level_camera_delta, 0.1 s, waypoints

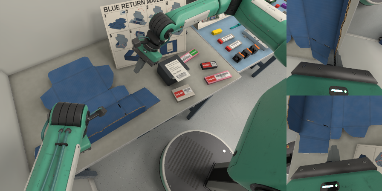R -18 549 405, -43 86 -26, -71 -15 69, 0. L -214 562 88, -20 97 -16, 55 -3 -84, 3. Base. Camera 690, 1 89 45, 100 -2 0

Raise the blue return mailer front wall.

R527503436519468506501 L507536487496500497497 B500500500
